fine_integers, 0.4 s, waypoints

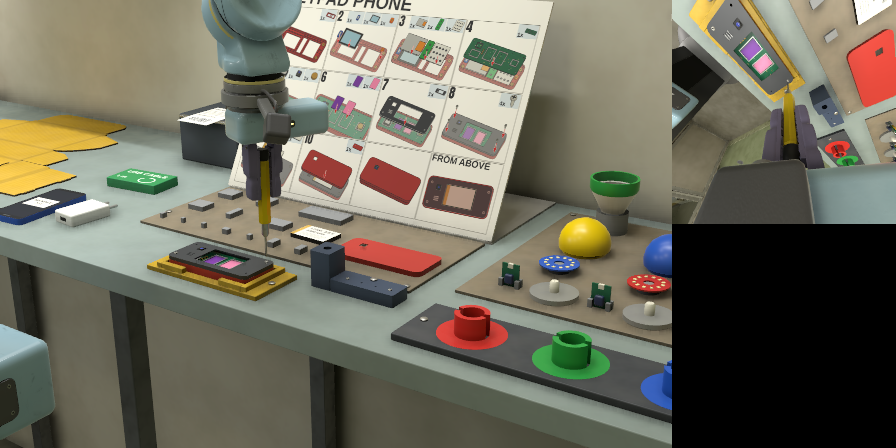R 427 -164 104, -2 0 -100, 92 -40 -1, 12. Base. Camera -332 -830 421, 76 56 -34, 59 -81 -2
42713,-16399,10397,-26236,-17135,207,1165,0,0,0

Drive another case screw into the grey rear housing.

42706,-16943,10396,-15828,-27022,68,0,0,-4,0
